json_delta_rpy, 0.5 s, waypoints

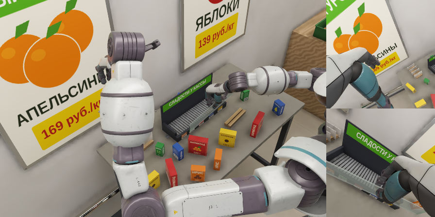R 674 -137 136, 3 1 -100, 100 2 3, 0, tips 21 47 152, 34 64 155, 8 66 153. L 606 440 659, 0 0 -100, -100 0 0, 119, tips 21 14 152, 30 -130 154, 6 -130 154. Base. Camera -105 829 1338, 55 -44 -70, -66 -75 -5

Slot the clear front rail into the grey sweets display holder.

{"right": {"position": {"x": 29.1, "y": 45.2, "z": -8.1}, "rotation": {"roll": -0.2, "pitch": -0.4, "yaw": -1.0}, "thumb": {"thumb_x": 3.4, "thumb_y": 23.8, "thumb_z": -9.9}, "index": {"index_x": -3.7, "index_y": -14.3, "index_z": -6.1}, "middle": {"middle_x": -1.1, "middle_y": -10.2, "middle_z": -6.0}}, "left": {"position": {"x": -2.7, "y": -0.9, "z": 1.8}, "rotation": {"roll": -0.1, "pitch": -0.1, "yaw": 0.1}}, "base": {"forward": 0.0, "left": 0.3, "turn_left": 0.0}}
